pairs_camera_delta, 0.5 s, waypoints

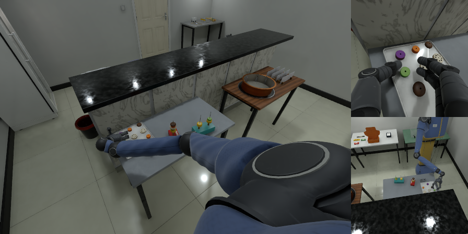R -398 138 1166, 6 -7 100, 97 -23 -7, 37, tips 0 -31 177, 15 29 178, -15 29 178. Base. Head -38 42. Camera 956, 0 -74 -67

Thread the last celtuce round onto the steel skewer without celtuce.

position x=-8 y=-1 z=+1 rotation rx=-0.1 ry=-0.3 rz=+0.4 grip=-1 thumb thumb_x=+0 thumb_y=+0 thumb_z=+0 index index_x=+0 index_y=+0 index_z=+0 middle middle_x=+0 middle_y=+1 middle_z=+0 | base forward=+0 left=+0 turn_left=+0.0
